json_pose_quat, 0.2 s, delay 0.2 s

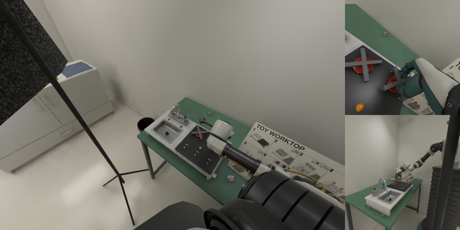R 322 -500 936, 0 0 -100, 35 -94 0, 24, tips 15 27 124, 23 66 125, 7 66 125, -10 43 56, -22 42 51. Base. Head -30 44. Camera 60 -47 1569, 62 -36 -70, -50 -87 0
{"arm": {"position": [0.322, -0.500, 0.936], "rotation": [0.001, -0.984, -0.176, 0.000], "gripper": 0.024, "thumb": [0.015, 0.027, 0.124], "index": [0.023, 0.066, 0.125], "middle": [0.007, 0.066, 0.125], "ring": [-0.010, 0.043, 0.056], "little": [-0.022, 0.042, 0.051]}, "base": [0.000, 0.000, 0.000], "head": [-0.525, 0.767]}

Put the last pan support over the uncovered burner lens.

{"arm": {"position": [0.321, -0.499, 0.921], "rotation": [0.005, -0.985, -0.172, -0.003], "gripper": 0.009, "thumb": [0.017, 0.046, 0.118], "index": [0.022, 0.056, 0.122], "middle": [0.006, 0.057, 0.121], "little": [-0.022, 0.042, 0.050]}, "head": [-0.523, 0.767]}
